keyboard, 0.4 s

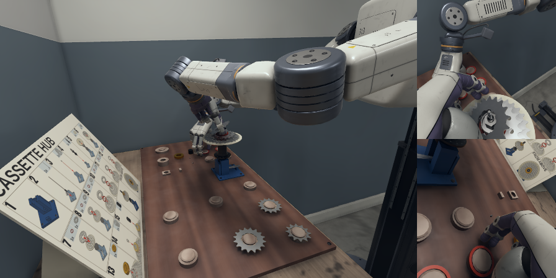R -35 361 854, -1 100 -1, -53 -1 -85, 54, tips 15 12 124, 24 81 126, 7 82 126, -10 40 66, -22 39 60. L 30 204 681, 46 89 -1, 5 -4 -100, 89, tips 15 5 125, 24 -99 125, 7 -99 125, -10 -40 66, -21 -39 60. Base. Camera 1210, -2 34 94, 100 5 0

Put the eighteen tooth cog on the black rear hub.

L> a1 r1 e2 l4 x1
